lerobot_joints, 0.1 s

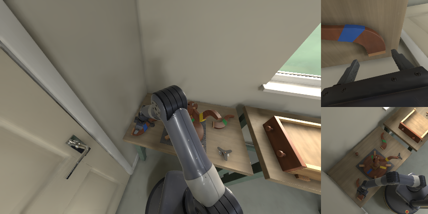R joints -47 57 78 35 34 100, 393 461 75, -6 41 -91, -99 -15 0, 83. Torso joints 461. Base. Camera 18 176 785, 65 17 -74, 26 -97 0
{"j1.pos": -46.8, "j2.pos": 57.2, "j3.pos": 78.0, "j4.pos": 35.3, "j5.pos": 34.0, "j6.pos": 100.4, "grip.pos": 75, "t1.pos": 460.9, "forward.pos": 0.0, "left.pos": 0.0, "turn_left.pos": 0.0}

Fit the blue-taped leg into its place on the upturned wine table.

{"j1.pos": -47.3, "j2.pos": 58.9, "j3.pos": 76.7, "j4.pos": 36.5, "j5.pos": 33.8, "j6.pos": 99.4, "grip.pos": 75, "t1.pos": 461.0, "forward.pos": 0.0, "left.pos": 0.2, "turn_left.pos": 0.0}
